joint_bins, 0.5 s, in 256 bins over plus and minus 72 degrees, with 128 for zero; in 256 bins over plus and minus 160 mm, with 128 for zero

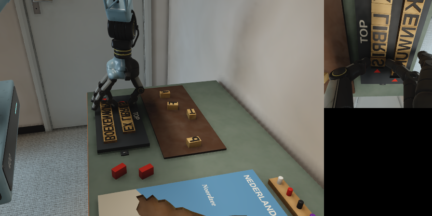R joints -24 42 22 114 -24 31 -110, 492 395 35, -5 0 -100, -99 14 5, 36, tips 0 -31 175, 30 106 171, 0 29 178, -30 106 171. Torso joints 495. Camera 285 -516 536, 32 81 -50, 93 -37 1

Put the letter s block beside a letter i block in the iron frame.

123 127 123 130 124 124 134 36 128 127 129 128 128 128 128 131 129 128 128 128 128
